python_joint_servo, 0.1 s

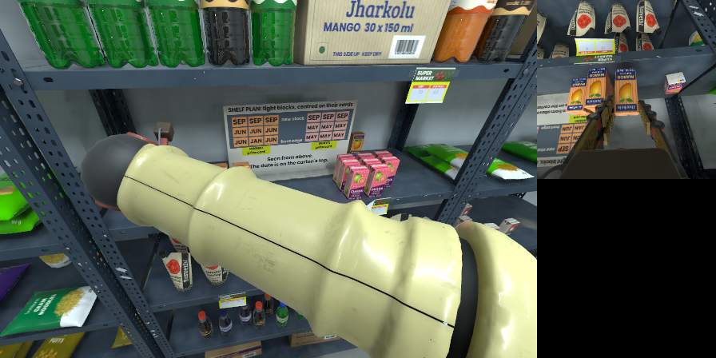R joints -48 -19 21 90 -46 56 -114, 515 292 112, 81 0 -59, 2 100 3, 45. Torso joints 34. Base. Head -10 32. Camera 61 177 397, 83 -15 -53, -17 -98 0
arm.servo_j([-0.840, -0.335, 0.365, 1.571, -0.809, 0.981, -1.993])
arm.gripper.move(0.045)
torso.move(0.034)
base.move(0.000, 0.000, 0.000)
head.move(-0.174, 0.559)

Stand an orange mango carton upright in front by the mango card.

arm.servo_j([-0.819, -0.329, 0.379, 1.587, -0.821, 0.948, -2.005])
arm.gripper.move(0.036)
head.move(-0.176, 0.561)
